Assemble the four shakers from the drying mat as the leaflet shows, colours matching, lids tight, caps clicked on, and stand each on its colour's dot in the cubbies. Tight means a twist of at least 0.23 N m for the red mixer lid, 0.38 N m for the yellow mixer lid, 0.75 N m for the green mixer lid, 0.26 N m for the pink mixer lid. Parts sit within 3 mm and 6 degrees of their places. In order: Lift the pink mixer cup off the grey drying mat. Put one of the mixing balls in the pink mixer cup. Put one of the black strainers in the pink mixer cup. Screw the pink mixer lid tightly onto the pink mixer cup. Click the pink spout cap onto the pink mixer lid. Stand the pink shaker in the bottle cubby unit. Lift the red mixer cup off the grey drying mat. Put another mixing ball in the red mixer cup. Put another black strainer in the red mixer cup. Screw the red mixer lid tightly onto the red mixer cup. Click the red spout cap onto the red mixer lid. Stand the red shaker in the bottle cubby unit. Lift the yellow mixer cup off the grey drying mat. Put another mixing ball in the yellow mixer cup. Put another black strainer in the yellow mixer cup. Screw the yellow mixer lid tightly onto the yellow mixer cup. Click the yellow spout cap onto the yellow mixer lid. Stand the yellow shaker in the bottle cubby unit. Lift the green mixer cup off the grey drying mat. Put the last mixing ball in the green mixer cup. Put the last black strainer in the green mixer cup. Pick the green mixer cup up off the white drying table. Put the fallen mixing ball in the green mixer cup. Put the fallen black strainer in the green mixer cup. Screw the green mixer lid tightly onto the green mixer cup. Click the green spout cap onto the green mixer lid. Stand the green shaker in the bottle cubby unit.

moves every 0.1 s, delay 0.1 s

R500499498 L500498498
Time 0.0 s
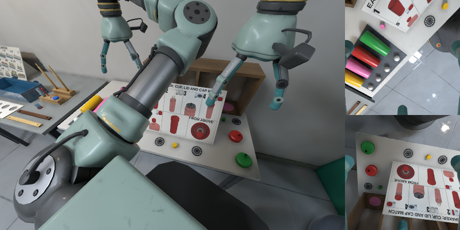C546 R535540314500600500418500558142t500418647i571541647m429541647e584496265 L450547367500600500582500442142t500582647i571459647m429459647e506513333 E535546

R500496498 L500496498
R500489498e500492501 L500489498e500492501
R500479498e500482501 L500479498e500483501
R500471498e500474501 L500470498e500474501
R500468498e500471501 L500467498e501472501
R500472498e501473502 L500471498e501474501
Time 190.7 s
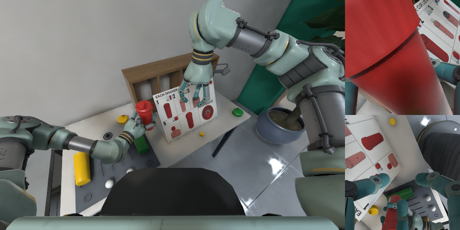C548 R516573342499600499456499410044t500470646i526515647m474515646e582533322 L462607355538508592592499462042t500536646i520485644m477485645e377571301 E500548

L462496554502481499500e506491509
L477512555501485500500e519501518
L494526554501489500500e531511526
L508537550500492501500e539519529
L514541546499494500500
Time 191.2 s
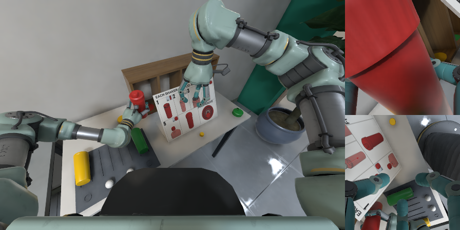C548 R516573342499600499456499410044t500470646i526515647m474515646e581533322 L450612379517506598599498483042t500536646i520485644m477485645e383571306 E500548

L515536539499494500500
L512529532499495500500
L509523528499494500500
L507520526499494500500
L503517528500492500500e532513513
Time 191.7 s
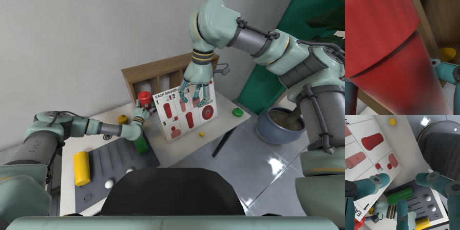C548 R516573342499600499456499410044t500470646i526515647m474515646e581533321 L454624393509507599600498491042t500536646i520485644m477485645e396579312 E500548

L500515529500491500500e531511512
L496511530501490500500e531510511
L492509530501489500500e530511510
L489506530500488500500
L487506530500487500500
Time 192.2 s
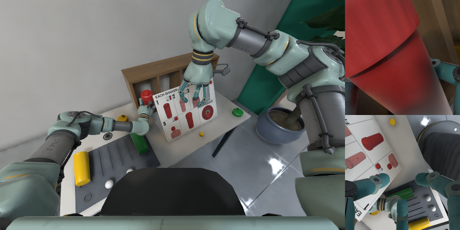C548 R516573342499600499456499410044t500470646i526515647m474515646e581533321 L452629405497506600600498503042t500536646i520485644m477485645e405583316 E500548

L486508528499485500500
L487511525498484500500
L489512519497484500500
L491510512497486500500
L495507506
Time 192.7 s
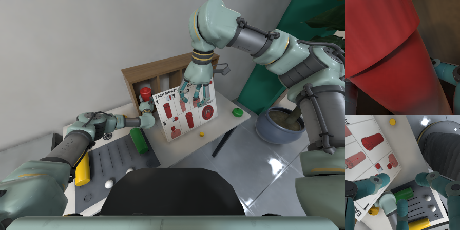C548 R516573342499600499456499410044t500470646i526515647m474515646e581533321 L447633415477507597597499523042t500536646i520485644m477485645e417587318 E500548

hold
hold
hold
hold
hold
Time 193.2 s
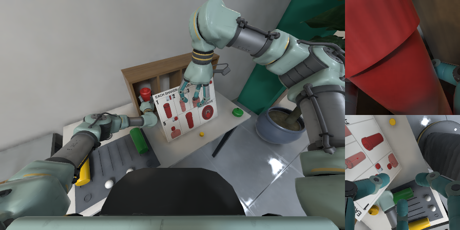C548 R516573342499600499456499410044t500470646i526515647m474515646e581533321 L446635417472509596596499529042t500536646i520485644m477485645e422589318 E500548

hold
L500497498500499499500
L501497498
hold
L501497498500500500500
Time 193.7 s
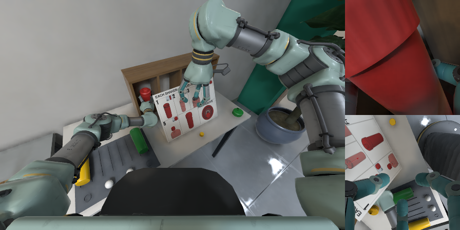C548 R516573342499600499456499410044t500470646i526515647m474515646e581533321 L446635416471509595596498529042t500536646i520485644m477485645e422589318 E500548

hold
hold
hold
L496500503
L493501508
L492503509499500500500
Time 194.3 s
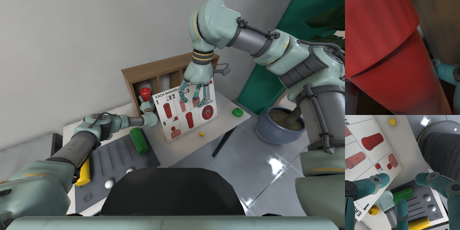C548 R516573342499600499456499410044t500470646i526515647m474515646e581533321 L445635417471509595596499529042t500536646i520485644m477485645e423589318 E500548

L493503507
L496504503
L497503501e508503500
L499502499e508502501
hold
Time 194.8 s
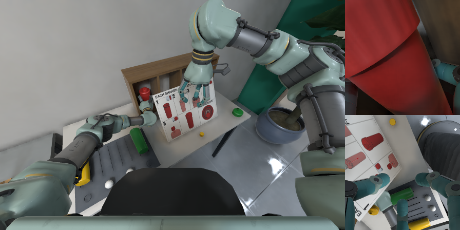C548 R516573342499600499456499410044t500470646i526515647m474515646e581533321 L443637420471510595596499529042t500536646i520485644m478485645e424590318 E500548

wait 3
Lt500497500i500502500m501502500
Lt500501500i499500500m500500501
Lt500501500i501499500m499499500
Lt500502500i503499500m497499500
Lt500503500i504498500m496499500
Lt500508500i512494501m488495501
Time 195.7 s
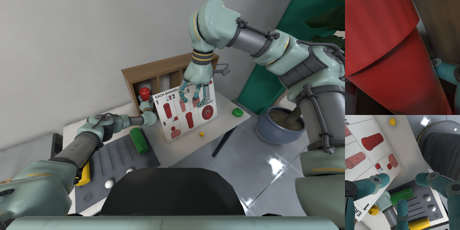C548 R516573342499600499456499410044t500470646i526515647m474515646e581533321 L443638420471510595596499529047t500539646i522484644m476484645e425590319 E500548

Lt500518500i520490502m481491501
Lt500519500i523489502m479489501
Lt500511500m484492500
Lt500503500i510496500m491495500
Lm496498500
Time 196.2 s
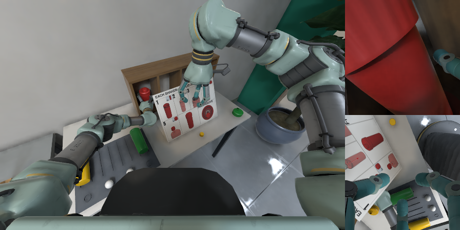C548 R516573342499600499456499410044t500470646i526515647m474515646e581533321 L443638420471510595596499529095t500558646i547472646m453472646e425590318 E500548

hold
L500497494502500500500
L499496488505500501500
L501496479508499502500
L504495471510499503500
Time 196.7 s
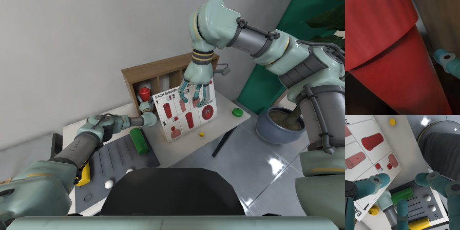C548 R516573342499600499456499410044t500470646i526515647m474515646e581533321 L443637417470506595595499530099t500558646i549471646m451471646e424591318 E500548

L510495467
L515495466503502501500e492499499
L517496469497504499500e487491501
L516496473491507497500
L513495476487509497500
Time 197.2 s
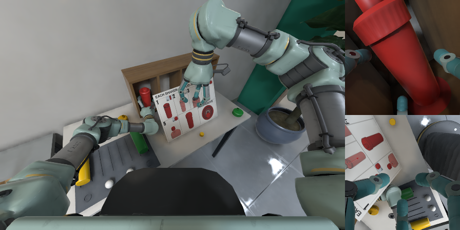C548 R516573342499600499456499410044t500470646i526515647m474515646e581533321 L448636406472502596596498528099t500558646i549471646m451471646e421591317 E500548

L511493478486511497500
L510490479489514498500
L508487480492517499500
L507485480496519499500
L505485479497520500500e464482490
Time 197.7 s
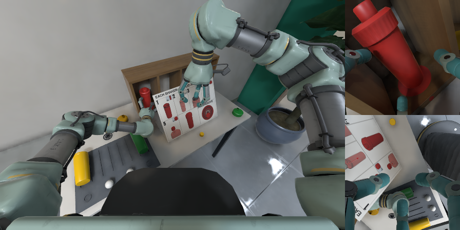C548 R516573342499600499456499410044t500470646i526515647m474515646e581533321 L453633398492519598600499508099t500558646i550471646m451471646e405582316 E500548

L504484477500520500500e466483489
L504484475502520500500
L503482472504520499500
L502481469506521499500
L499479465507522498500
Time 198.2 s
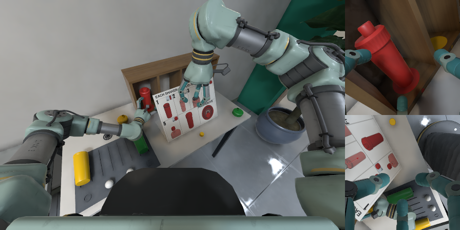C548 R516573342499600499456499410044t500470646i526515647m474515646e581533321 L455627388519516597598498481099t500558646i550471646m451471646e391576310 E500548

L495478462508524498500
L491476459509524496500
L487472459510524495500e459487464
L486465461512522494500e463486465
L488456467515519492500e470486470
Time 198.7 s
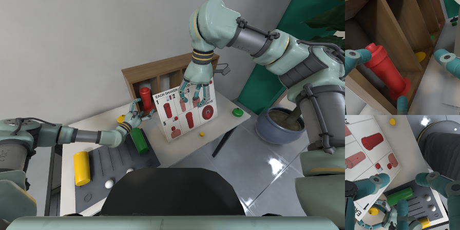C548 R516573342499600499456499410044t500470646i526515647m474515646e581533322 L453619374546505589589498454099t500558646i550471646m451471646e377573300 E500548

L491451474516516491500
L494452480515512490500
L496462486512509492500
L498476491
hold
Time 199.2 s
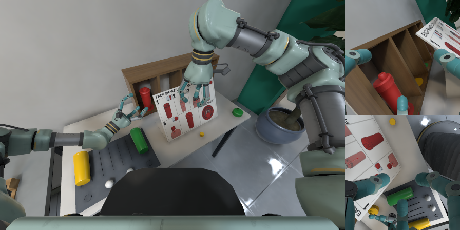C548 R516573342499600499456499410044t500470646i526515647m474515646e582533322 L450601365561483578579498438099t500558646i550471646m451471646e367569289 E500548

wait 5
L502499499
hold
hold
B500500502
B500500508
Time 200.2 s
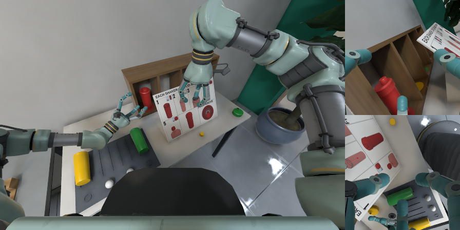C548 R516573342499600499456499410044t500470646i526515647m474515646e581533322 L450600365562481577578498437099t500558646i550471646m451471646e367568288 E500548

B500500517
B500500528
B500500538
B500500548
B500500556
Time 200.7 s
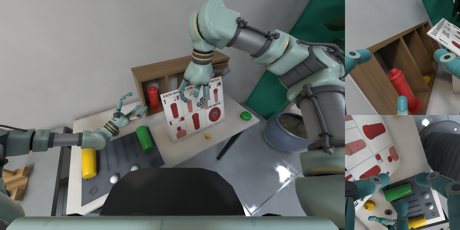C548 R516573342499600499456499410044t500470646i526515647m474515646e581533322 L450600365561481577578499437099t500558646i550471646m451471646e367568288 E500548

B499500564
B499500570
B499500577
B500499582
B500499586
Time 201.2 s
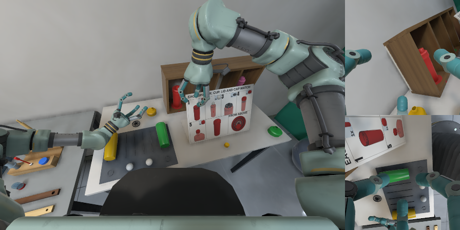C548 R516573342499600499456499410044t500470646i526515647m474515646e584533319 L450600365562481577578499437099t500558646i550471646m451471646e368568292 E500548

B500500588
B500500589
B499500590
B499500589
B499500587
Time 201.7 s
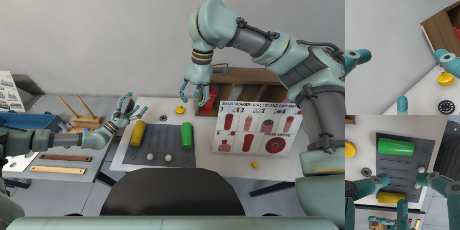C548 R516573342499600499456499410044t500470646i526515647m474515646e584533319 L450600365562481577578498437099t500558646i550471646m451471646e369568292 E500548

B500499583
B500500579
B500500573
B500500567
B500499560
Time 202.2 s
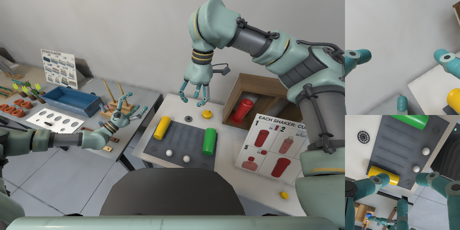C548 R517573342499600499456499410044t500470646i526515647m474515646e584533320 L450600365562481577578498437099t500558646i550471646m451471646e368568291 E500548

B500500552
B499500542
B499500533
B500500523
B500500513
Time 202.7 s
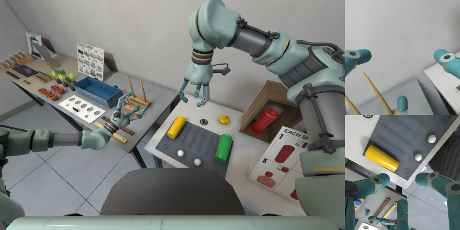C548 R517573342499600499456499410044t500470646i526515647m474515646e583533321 L450600365562481577578498437099t500558646i550471646m451471646e368568290 E500548

hold
hold
hold
hold
hold
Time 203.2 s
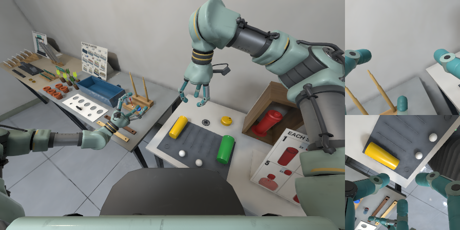C548 R516573342499600499456499410044t500470646i526515647m474515646e581533322 L450600365562481577578499437099t500558646i550471646m451471646e367568288 E500548

hold
R513503484 L512502506497503508500t500493500i495503500m505503500
R525508470 L524505513494506516500
R534511460 L536507520492509525500t500495500
R533511461 L542509522492512530500t500498500i496503500m504503500
R523507473 L542510522493514533500t500501500i499501500m501501500
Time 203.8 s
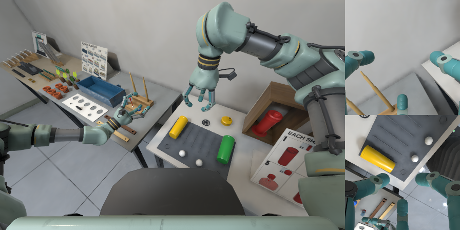C548 R522575335499600500456499410044t500470646i526515647m474515646e589534319 L456602368567493574574505433088t500551646i545474646m455474646e369565292 E500548

R512503485 L541511521494516534500t500499500e529464537
L539510520495518534500t500499500e535462539
L539510518496519534500t500499500e543460540
L540510514497520535500e549459540
R501499498 L543511509498520536500
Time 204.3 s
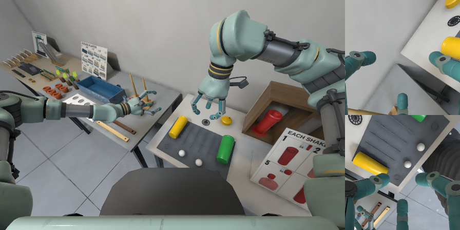C548 R527576329499600499456499410044t500470646i526515647m474515646e594535316 L471607376576530557550528418085t500551646i544475646m456475646e380550306 E500548

L544512502499521537500
L544512495499521537500
L541514486499520537500e565469527
L538514478499519537500e562476522
L532516469498518536500e556487518
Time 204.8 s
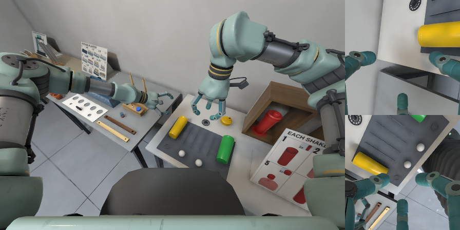C548 R527577329499600499456499410044t500470646i526515647m474515646e594535315 L489615376563570534503542409085t500551646i544475646m456475646e408532322 E500548

L527516463497518535500e549497515
L523516459495517534500e550500513
L520516457494516533500e557497511
L518517457492515532500
L516519459490513530500
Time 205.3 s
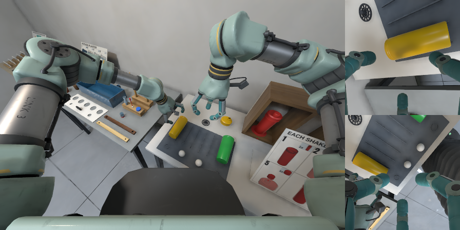C548 R527577329499600499456499410044t500470646i526515647m474515646e594535316 L499623362530594518464529411085t500551646i544475646m456475646e429529326 E500548

L511523467490511525500
L505526476491508519500e541520505
L500521486494505511500e523520504
Le509516503
hold
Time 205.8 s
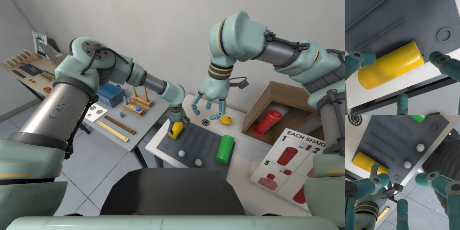C548 R527577329499600499456499410044t500470646i526515647m474515646e594535316 L501632351503600505447506415085t500551646i544475646m456475646e444533328 E500548

hold
hold
hold
hold
hold
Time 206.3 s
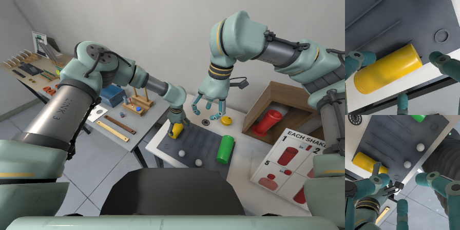C548 R527577329499600499456499410044t500470646i526515647m474515646e594535316 L501632351503600504447505415085t500551646i544475646m456475646e444533328 E500548

R498499499 L497499499
R497499499
hold
L498499499
hold
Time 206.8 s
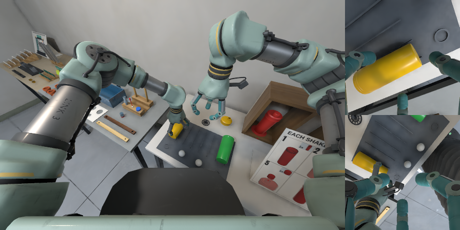C548 R527577329499600499456499410044t500470646i526515647m474515646e594535316 L500632351503600504447505415085t500551646i544475646m456475646e444533328 E500548

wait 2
L497510504499499501500
L495521508497497502500e501529504
L494533510e499543505
L495537508e500547505
L496535504499499501500e501538502
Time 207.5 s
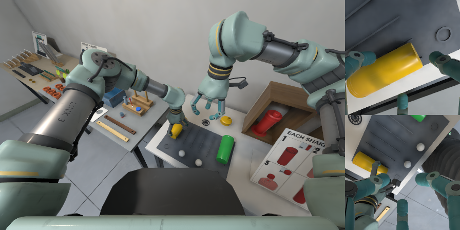C548 R527577329499600499456499410044t500470646i526515647m474515646e594535316 L499639353501600502449502414085t500551646i544475646m456475646e444543329 E500548

L498529501
L499521499
L499514498
L499506499
hold
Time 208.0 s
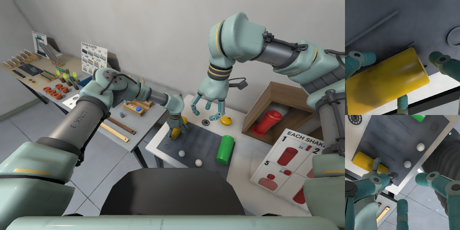C548 R527577329499600499456499410044t500470646i526515647m474515646e594535316 L499650354500600501450501414085t500551646i544475646m456475646e445551329 E500548

hold
hold
hold
Rt500496500i503502500m497502500 Lt500492500i492504500m507504500
Lt500488500i489506500m511506500
Ri503502500 Lt500488500i489506500
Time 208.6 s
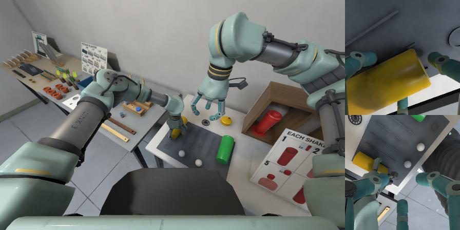C548 R527577329499600499456499410047t500468646i527516647m473516646e594535316 L499650354500600501449501414077t500546647i541477646m459477646e445551329 E500548

Lt500488500i490506500m510506500
Lt500488500i501500500m500499500
Lt500496499i494503499m506503499
Lt500490496i482510494m518510494
Lt500485493i470516488m530517488
